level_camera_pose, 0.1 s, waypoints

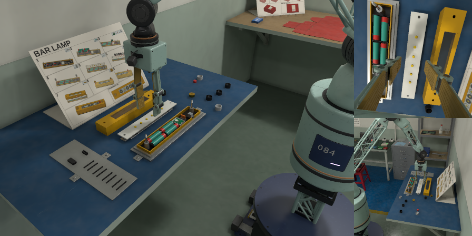R -104 556 866, -1 100 0, -80 0 60, 67. Base. Camera 1408, 0 58 82, 100 0 0
R474639466499600500420500560067 B500500500

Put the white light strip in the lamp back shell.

R474639467500600500421500561062
